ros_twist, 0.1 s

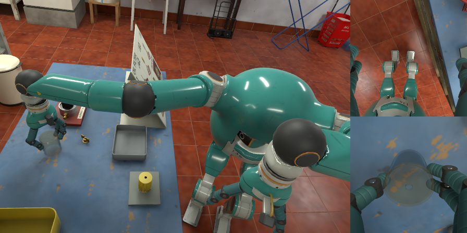R 414 -673 837, 0 -1 -100, -98 20 0, 49, tips 0 -34 145, 12 32 147, -12 32 146. L 505 -51 1009, 0 0 -100, 0 -100 0, 126, tips 0 75 145, 12 -74 147, -12 -74 147. Base. Camera 799 -184 1479, -73 -15 -67, -33 93 15

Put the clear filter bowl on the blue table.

right_twist: {linear: {x: 0.000, y: 0.000, z: 0.000}, angular: {x: 0.00, y: 0.00, z: 0.00}}
right_gripper: {position: 0.034}
right_thumb: {thumb_x: 0.000, thumb_y: 0.000, thumb_z: 0.000}
right_index: {index_x: 0.000, index_y: 0.000, index_z: 0.000}
right_middle: {middle_x: 0.000, middle_y: 0.000, middle_z: 0.000}
left_twist: {linear: {x: 0.000, y: 0.000, z: 0.000}, angular: {x: 0.00, y: 0.00, z: 0.00}}
left_gripper: {position: 0.126}
left_thumb: {thumb_x: 0.000, thumb_y: 0.000, thumb_z: 0.000}
left_index: {index_x: 0.000, index_y: 0.000, index_z: 0.000}
left_middle: {middle_x: 0.000, middle_y: 0.000, middle_z: 0.000}
cmd_vel: {linear: {x: 0.000, y: 0.000}, angular: {z: 0.00}}
